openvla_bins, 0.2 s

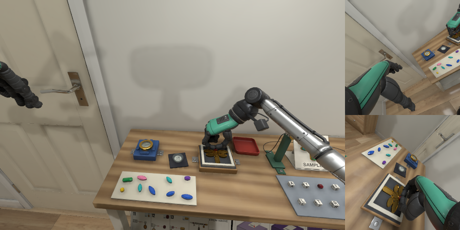R 150 121 566, 2 85 52, -100 -3 9, 0, tips 17 39 105, 19 53 107, 6 43 68, -10 41 60, -21 39 54. L -277 6 260, 1 85 52, -7 52 -85, 96, tips 15 12 123, 21 -106 124, 4 -106 125, -13 -107 122, -28 -104 102. Base. Camera 433, -1 -85 -53

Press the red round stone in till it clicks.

117 132 117 128 160 147 19 128 124 128 127 132 128 128 127 130 128 128 128 127 129 131 128 128 128 128 128 128 255 128 128 128 128 128 128 128 128 128 128 128 128 128 128 128 128 128 128
